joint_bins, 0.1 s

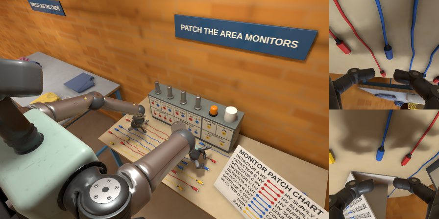R joints 72 3 -126 48 -68 -21 132, 620 -238 73, 23 -52 -82, 96 28 9, 26, tips 0 -23 129, 23 100 132, 0 21 131, -23 100 132. L joints 68 15 -121 47 -60 -27 119, 626 347 50, 22 54 -82, -96 25 -9, 27, tips 0 23 129, 23 -99 132, 0 -21 131, -23 -99 132. Torso joints 925. Base. Camera 53 -466 1071, 56 48 -68, 59 -80 -9

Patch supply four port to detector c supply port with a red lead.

118 119 136 99 130 128 114 53 128 128 128 128 128 128 128 128 128 128 128 128 127 127 128 126 128 129 128 53 128 128 128 128 128 128 128 128 128 128 128 128 128 128 128 128
